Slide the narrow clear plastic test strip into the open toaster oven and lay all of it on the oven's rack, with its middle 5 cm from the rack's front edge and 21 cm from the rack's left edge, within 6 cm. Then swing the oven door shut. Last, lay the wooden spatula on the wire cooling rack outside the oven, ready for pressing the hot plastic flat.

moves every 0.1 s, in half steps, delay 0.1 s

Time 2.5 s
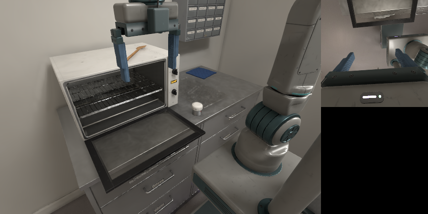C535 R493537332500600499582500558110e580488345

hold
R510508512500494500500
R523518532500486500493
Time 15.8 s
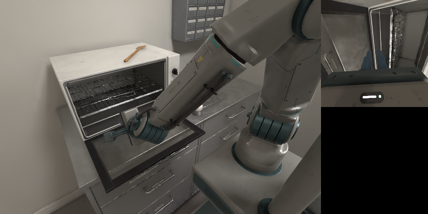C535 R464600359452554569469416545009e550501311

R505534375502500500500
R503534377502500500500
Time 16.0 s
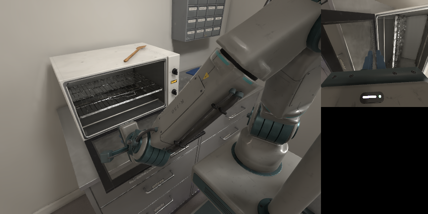C535 R464603346451553569470415544009e550504305

R504538379504500503491
R504546393e482542452
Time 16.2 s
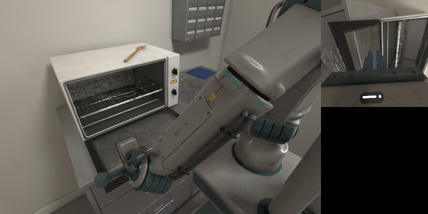C535 R465607334451553570470415543000e550507300

R503560409502500502500e473546459
R501574437e462550463
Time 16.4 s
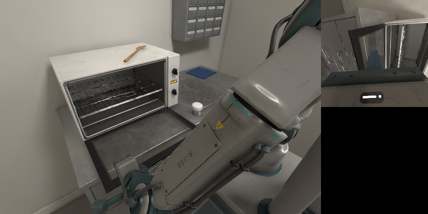C535 R466612323451551570471414542000e549511294

R501584458e463558455
R502590478e465564454
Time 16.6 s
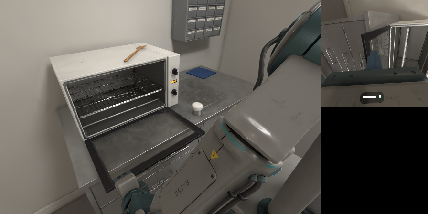C535 R466620317451551571471414542000e545517290

R501592492502500500500e469568454
R497586506
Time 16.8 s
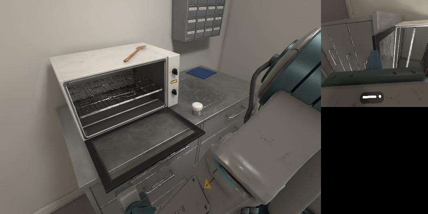C535 R466629315451551571471414542000e541523285

R489574516
R478552533
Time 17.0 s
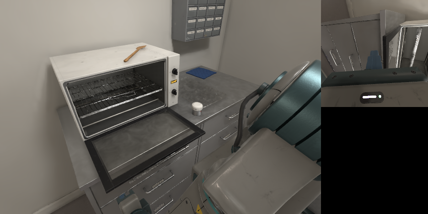C535 R465638316451550572471413541000e538530281

R470530544
R470510548
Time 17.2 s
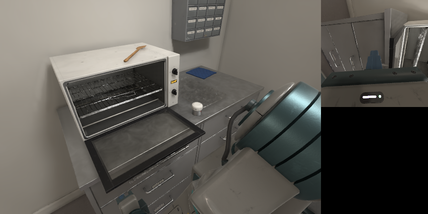C535 R463643320451550572471413541000e535535280

R473494542
R483474528498500500500
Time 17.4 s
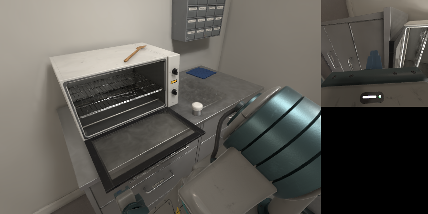C535 R460643324451550571471413541000e532537281

R492456513
R497440506496500497500
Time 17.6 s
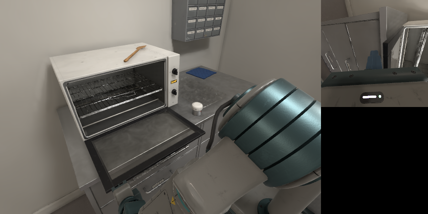C535 R458640327451551571471414542000e531535283

R497428506496500497500
R494414509492500497500
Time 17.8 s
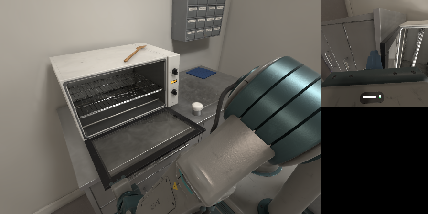C535 R458634327452552570470415543000e533530285

R494404513493500495500
R489398518493500495500
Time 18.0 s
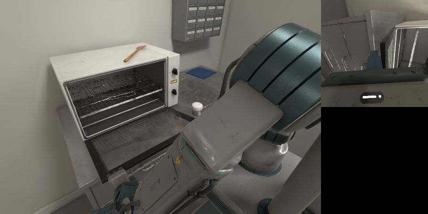C535 R457625328452554569469416545000e535523291

R486400524493500495500
R481402529491500494500
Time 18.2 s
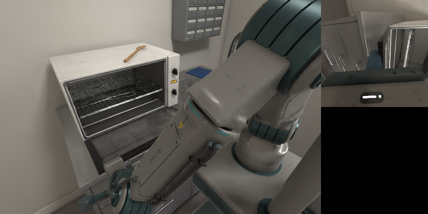C535 R456615330453557568467418547000e538515298

R478404533491500494500
R473408540493500495500
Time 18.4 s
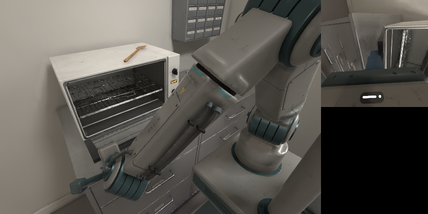C535 R454606333455561565466420550000e541509305

R468412545493500495500
R465418551493500495500
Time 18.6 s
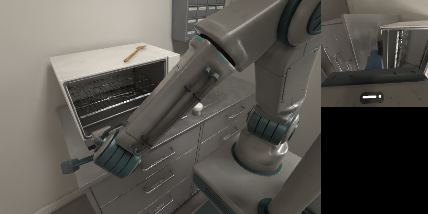C535 R452599336456562564464422551000e543504312

R462422554491500494500
R459426560493500495500
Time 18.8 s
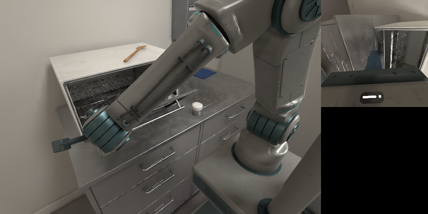C535 R448589342457566562462425554000e545501318

R456430566493500495500
R453438571493500495500
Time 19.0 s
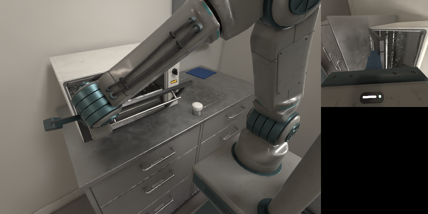C535 R444583346458568560461427556000e545500323

R451446573493500495500
R451456573493500495500
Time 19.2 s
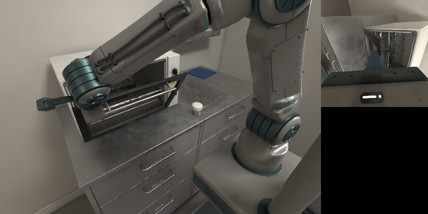C535 R438575355460571558459430558000e544499327

R454464569492500497500
R459472560492500497500
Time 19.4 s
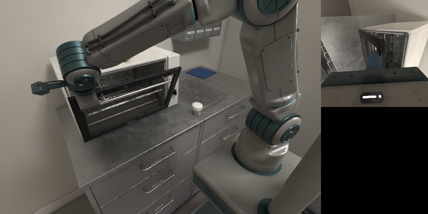C535 R435572361461573556458432560000e541500331

R465480551494500497500
R468486545496500497500
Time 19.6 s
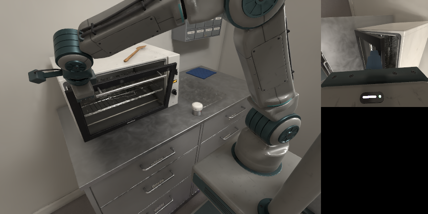C535 R429568368463576554457435562000e538501334

R470488546496500497500
R470490546496500497500
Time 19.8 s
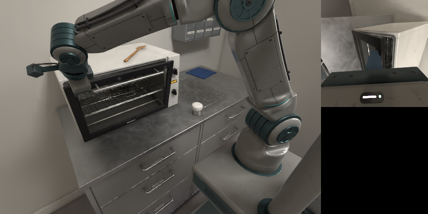C535 R426567373463577553456436563000e535503336

R473492540496500497500
R482496525
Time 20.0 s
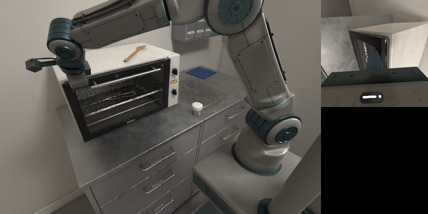C535 R424566376464578552456437564000e532505339

hold
hold
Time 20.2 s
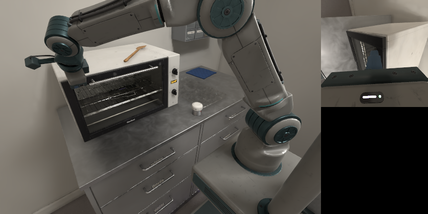C535 R421566379465579551455438564000e529506340

R502498500
hold
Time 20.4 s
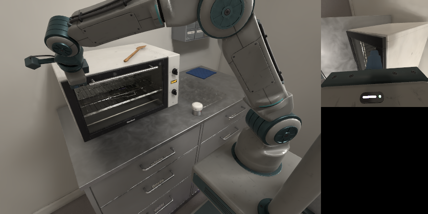C535 R422566379465578551455438564000e529506341

hold
R507472495496510501510e504498490
R513444494493520505509
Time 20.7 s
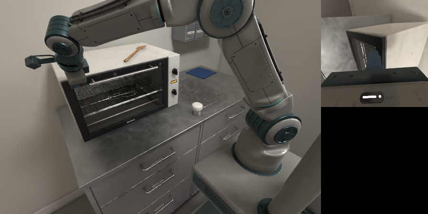C535 R422566380464578551455438564000e529506341

R521418493490530509500
R526416500490538509505
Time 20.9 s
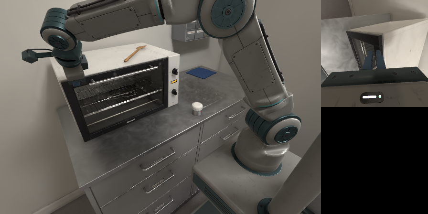C535 R423561379467579551460439568008e530506339

R532424514488546510500
R536442526486550512505
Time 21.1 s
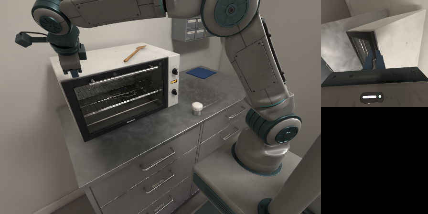C535 R425552379471580552471440575012e530505339

R541466544484554513500
R547484559483558515504
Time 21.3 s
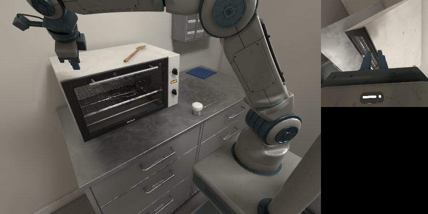C535 R429546381476581553487443581017e530505340

R548498565483562515500
R547500567481562515503
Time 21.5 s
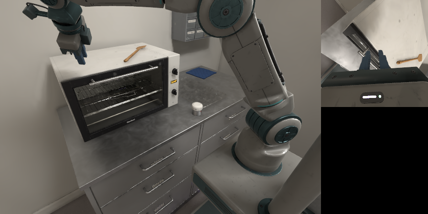C535 R433544386483584552506448585021e530506341

R549502567481562515500
R549502569481562515504
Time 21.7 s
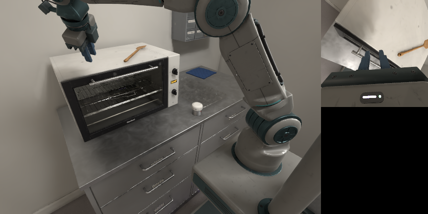C535 R438544393489586550528455585024e529506344

R547500567483562515500
R548500565482562513504
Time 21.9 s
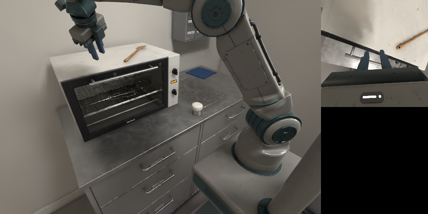C535 R442544398494588547543460581028e529506347

R548502565482560513500
R546502567481560515504
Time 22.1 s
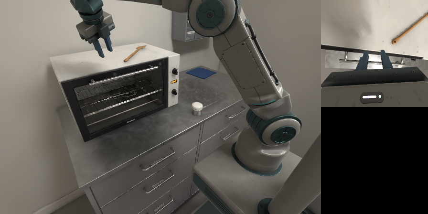C535 R447544406500591541566469569032e528507351

R546500565483562515500
R546500565483562515504
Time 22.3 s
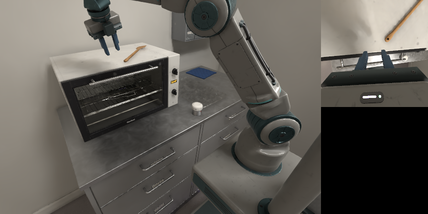C535 R451544411503593536577475559036e528508355

R544500564483562515500
R544502564481562515504
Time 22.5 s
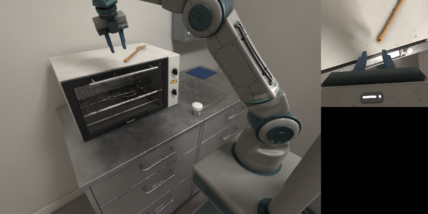C535 R457544419505596528591485538040e528508360

R542500562481560515500
R539500557484554513500
